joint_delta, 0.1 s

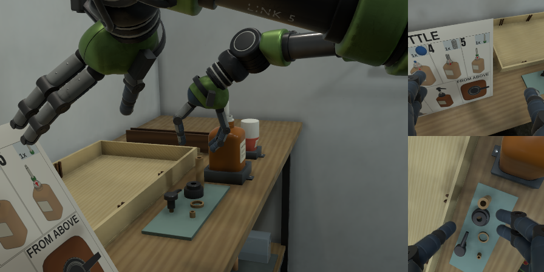R joints 17 4 80 38 -41 119, 584 -326 912, 25 -7 -96, -91 -37 -21, 53, tips 0 -36 145, 12 35 147, -12 35 147. L joints 6 4 103 52 -91 54, 593 144 1076, 62 -23 -75, -38 -93 -3, 126, tips 0 75 145, 12 -74 147, -12 -74 147. Torso joints 816. Base. Camera 313 616 1188, 25 -93 -26, -97 -26 -3

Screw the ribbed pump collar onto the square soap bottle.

R468570379424494623501t500500500i500500500m500500500 B500500500
